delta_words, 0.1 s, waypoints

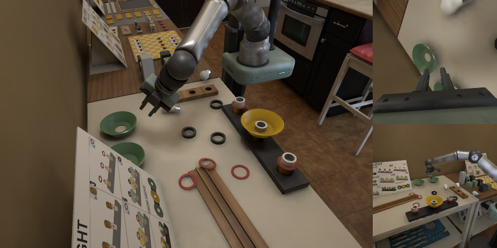R -146 484 643, -55 81 22, 75 59 -29, 25. Base. Camera 1424, -2 65 76, 100 3 0

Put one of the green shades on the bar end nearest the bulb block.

R left 35 down 20 away 5 ccw 3 B500500500
